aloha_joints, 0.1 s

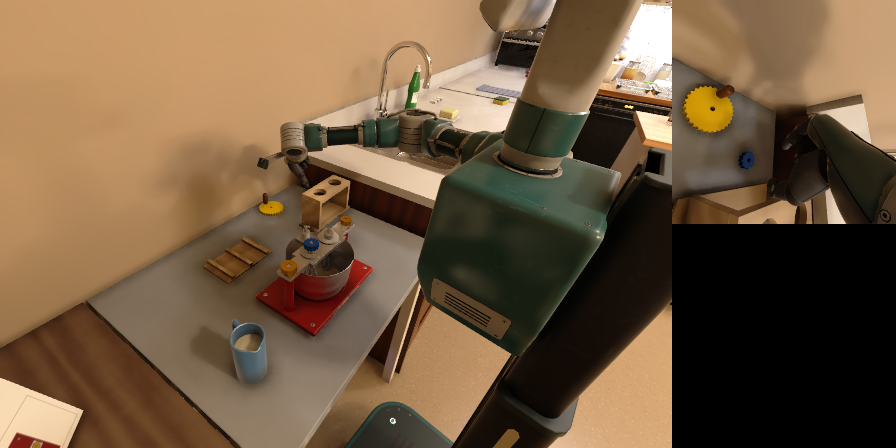R joints 81 29 -91 73 41 -88 62, 677 -210 118, -16 -38 -91, 93 -38 0, 29, tips 14 16 124, 15 77 126, 6 44 74, -10 40 66, -22 39 59. Torso joints 676. Base. Camera -10 450 627, 51 -63 -58, -75 -66 7
[1.417, 0.513, -1.593, 1.280, 0.717, -1.538, 1.081, 0.30, 0.014, 0.016, 0.124, 0.015, 0.077, 0.126, 0.006, 0.044, 0.074, -0.010, 0.040, 0.066, -0.022, 0.039, 0.059, 0.676, 0.000, 0.000, 0.000]

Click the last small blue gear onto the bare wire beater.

[1.387, 0.435, -1.616, 1.113, 0.731, -1.546, 1.165, 0.30, 0.014, 0.016, 0.124, 0.015, 0.077, 0.126, 0.006, 0.044, 0.074, -0.010, 0.040, 0.065, -0.022, 0.039, 0.060, 0.677, 0.000, 0.000, 0.000]
